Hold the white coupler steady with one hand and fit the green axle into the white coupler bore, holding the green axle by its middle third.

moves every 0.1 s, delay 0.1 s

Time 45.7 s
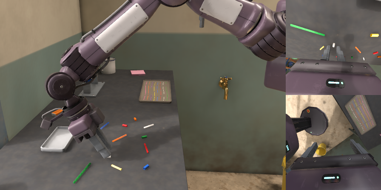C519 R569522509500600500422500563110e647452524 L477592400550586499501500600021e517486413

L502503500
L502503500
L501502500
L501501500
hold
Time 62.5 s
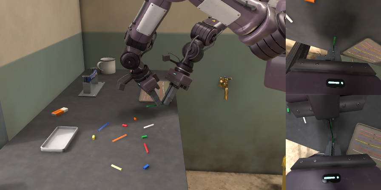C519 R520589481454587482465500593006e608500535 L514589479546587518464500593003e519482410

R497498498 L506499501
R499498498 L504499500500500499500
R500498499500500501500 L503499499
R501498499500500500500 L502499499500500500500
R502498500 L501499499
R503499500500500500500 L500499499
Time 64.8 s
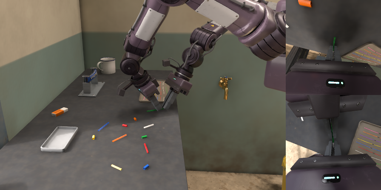C519 R520594481453587482464500593006e607503535 L515594478547586518464500593003e518484412

hold
hold
hold
R502497500 L501497499
R503488500 L500487499
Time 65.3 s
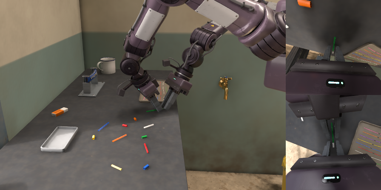C519 R520594481453587482464500593017e607503535 L515594478547586518464500593017e518484412

R507477501500500500533e506485503 L497476498500500501533
R516467506e513478509 L488467494
R524463509e519477515 L480463491
R525470509e520481516 L478469491
R522479508 L480479492
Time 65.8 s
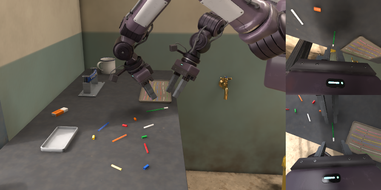C519 R527579483453586482464500593050e613494540 L508579476546587518464499593024e522478409

R513489505 L488489495
hold
hold
hold
L502499500
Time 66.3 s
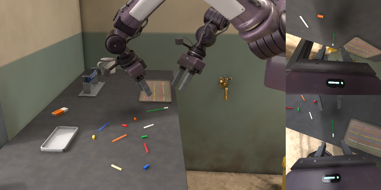C519 R531575485453587482464500593050e618490543 L503575474546587518464500593050e523475409

hold
hold
hold
hold
hold
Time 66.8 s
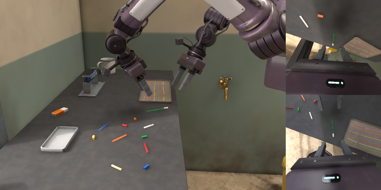C519 R532575485453587482464500593050e618490543 L503575474546587518464500593050e523475410

hold
hold
hold
hold
hold
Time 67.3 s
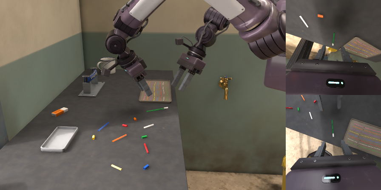C519 R532575485453587482464500593050e618490543 L503575474546587518464500593050e523475410

done
